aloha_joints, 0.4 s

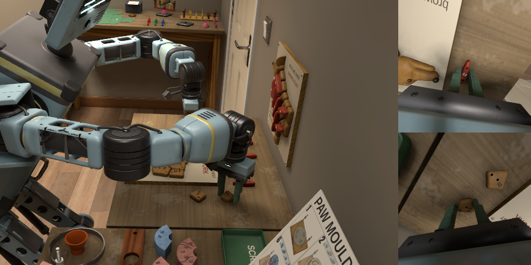R joints 129 33 -101 75 98 -85 -13, 616 -231 23, 0 0 -100, -81 59 0, 38. L joints 125 38 -94 103 93 -87 68, 511 171 17, 0 0 -100, -7 100 0, 17. Torso joints 351. Camera 465 -1131 695, 6 88 -47, 100 -4 6
[2.179, 0.669, -1.648, 1.800, 1.616, -1.524, 1.195, 0.16, 2.244, 0.580, -1.769, 1.317, 1.708, -1.483, -0.224, 0.35, 0.351]

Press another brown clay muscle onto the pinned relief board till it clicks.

[2.177, 0.669, -1.650, 1.800, 1.614, -1.522, 1.195, 0.00, 2.316, 0.595, -1.743, 1.390, 1.756, -1.549, 0.109, 0.26, 0.352]
